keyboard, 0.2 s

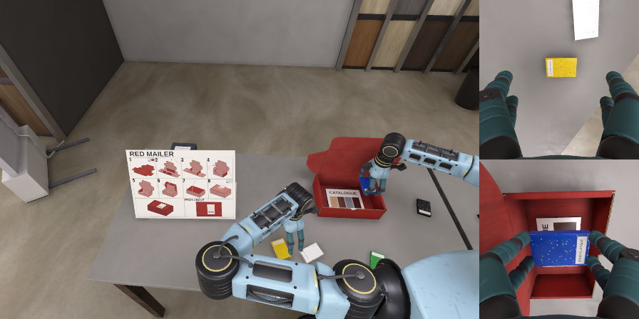R 508 850 607, 0 100 0, -7 0 -100, 68, tips 19 -41 131, 19 43 131, -19 44 131, -19 -41 131. L 159 849 403, 0 100 0, 29 0 -96, 112, tips 19 66 131, 19 -65 131, -19 -65 132, -19 66 131. Base. Camera 986, -1 75 66, 100 1 0

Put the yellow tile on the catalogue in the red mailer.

R> f7 w1 x15 L> a2 f22 s3 x3 thumb 0 -5 0 index 0 5 0 middle 0 5 0 ring 0 -6 0
